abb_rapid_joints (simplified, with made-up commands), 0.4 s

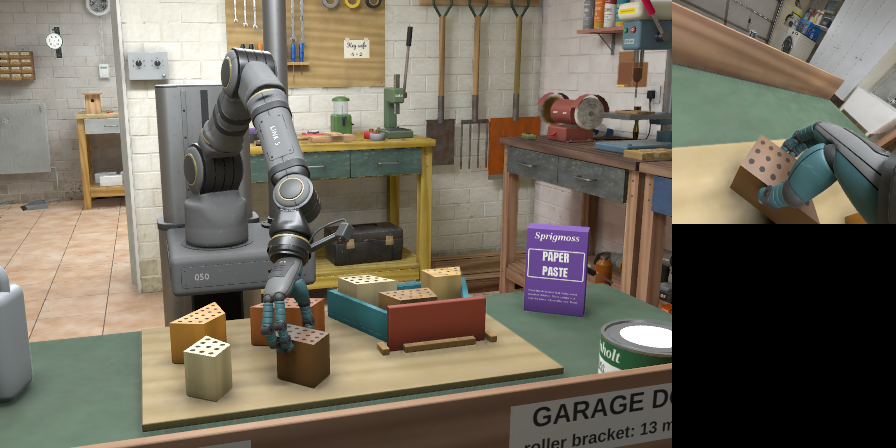R joints -19 37 -10 97 -54 23 112, 605 57 914, 21 20 -96, 69 -73 0, 44, tips 13 8 105, 17 65 105, 3 65 105. Torso joints 569. Base. Camera 1537 -127 1286, -94 25 -21, 26 97 -1
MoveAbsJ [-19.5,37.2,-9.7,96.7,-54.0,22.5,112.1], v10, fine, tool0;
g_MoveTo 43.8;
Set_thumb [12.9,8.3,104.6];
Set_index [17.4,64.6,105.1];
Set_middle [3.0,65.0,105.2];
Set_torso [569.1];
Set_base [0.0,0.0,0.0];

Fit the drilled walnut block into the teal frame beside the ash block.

MoveAbsJ [-18.4,35.3,-8.4,96.8,-52.6,23.9,109.7], v20, fine, tool0;
g_MoveTo 28.8;
Set_thumb [13.9,30.3,101.6];
Set_index [17.4,50.6,103.1];
Set_middle [4.0,56.0,103.2];
